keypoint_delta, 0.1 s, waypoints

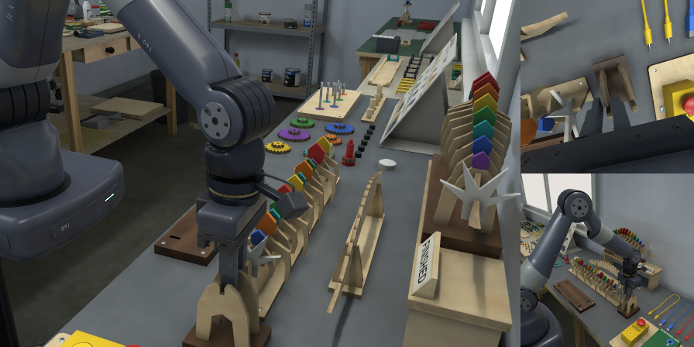R -21 392 530, 0 100 0, -35 0 -94, 16. Base. Camera 491, 2 42 91, 100 -4 0

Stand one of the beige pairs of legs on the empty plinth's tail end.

R500501500500499500500499500 B500500500
